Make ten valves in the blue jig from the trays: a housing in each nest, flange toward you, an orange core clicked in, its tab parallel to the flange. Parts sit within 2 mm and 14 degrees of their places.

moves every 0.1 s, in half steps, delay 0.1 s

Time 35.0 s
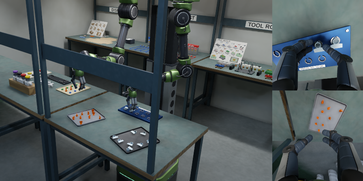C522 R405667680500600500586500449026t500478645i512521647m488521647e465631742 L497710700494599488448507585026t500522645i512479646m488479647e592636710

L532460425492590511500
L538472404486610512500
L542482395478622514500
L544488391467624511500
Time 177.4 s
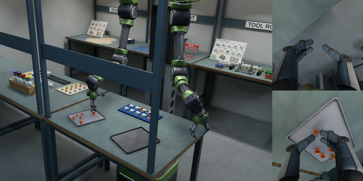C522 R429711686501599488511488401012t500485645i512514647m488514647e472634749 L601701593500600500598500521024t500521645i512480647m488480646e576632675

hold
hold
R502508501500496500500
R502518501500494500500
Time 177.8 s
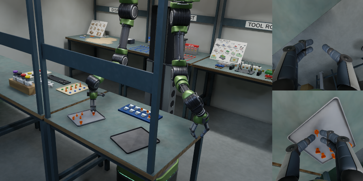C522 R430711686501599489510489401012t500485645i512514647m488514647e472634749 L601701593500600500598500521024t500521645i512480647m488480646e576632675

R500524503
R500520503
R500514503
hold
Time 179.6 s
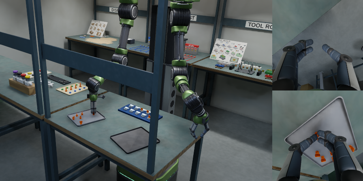C522 R430715686501599489513489401000t500492645i512508646m488506647e471634748 L601701593500600500598500521024t500521645i512480647m488480646e576632674

R532440503493472507500
R568448505493444510500
R606462503499416509500
R635476501501396508500
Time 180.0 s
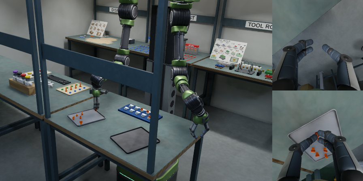C522 R436706686500599486532486406000t500492645i512508647m488506647e476636754 L601701593500600500598500521024t500521645i512480647m488480646e576632675

R649488502499386509500
R654496503494382508500
R654500503491380506500
R654500503489380505500
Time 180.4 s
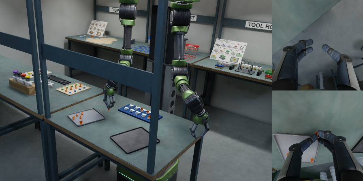C522 R461704685504599486583489445000t500492645i512508647m488506647e484638767 L601701593500600500598500521024t500521645i512480647m488480646e576632674

R654500503489380502500
R654500503488380499500
R653500500488380496500
R653504500487380493500
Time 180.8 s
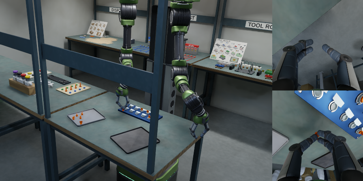C522 R487704685512598486599490512000t500492645i512508647m488506647e483637779 L601701593500600500598500521024t500521645i512480647m488480646e576632674

R655510501489382492500
R640516501489392492500
R613524501491410491500
R574524500493436493500
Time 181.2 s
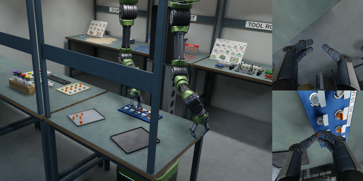C522 R512705685522597492570490570000t500492645i512508647m488506647e481637782 L601701593500600500598500521024t500521645i512480647m488480646e576632674

R540516499
R516506499498486496500
hold
R500500503
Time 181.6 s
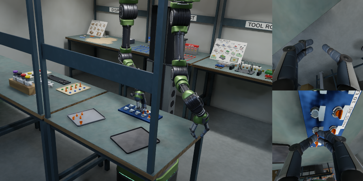C522 R519708685525597495554490584000t500492645i512508647m488506647e481637781 L601701593500600500598500521024t500521645i512480647m488480646e576632674

hold
R500500503500498500500
R497504500497486500500
R496510499494474501500
R497512500494476501500
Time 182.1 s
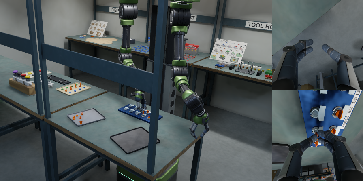C522 R519708685526597496552490585000t500492645i512508647m488506647e481637781 L601701593500600500598500521024t500521645i512480647m488480646e576632674

R499512502
R498510503497494500500
R498508503
R498506503500500503500
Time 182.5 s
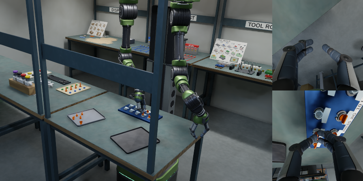C522 R519710684526597496542492590000t500492645i512508647m488506647e481637781 L601701593500600500598500521024t500521645i512480647m488480646e576632674

R502502501504500508500
R506502499511500515500
R508500496515500523500
R511500495519500529500
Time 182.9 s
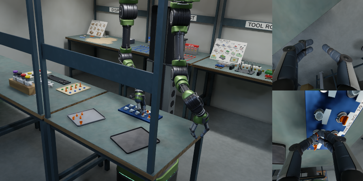C522 R519711684522598498542492590000t500492645i512508647m488506647e481637779 L601701593500600500598500521024t500521645i512480647m488480646e576632674

R509500494519500529500
R507502497513500519500
hold
R500502503502500504500
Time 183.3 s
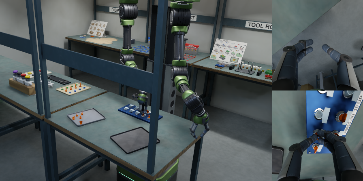C522 R520712683507599508544489589000t500492645i512508647m488506647e485638770 L601701593500600500598500521024t500521645i512480647m488480646e576632674

R499502504
hold
hold
hold
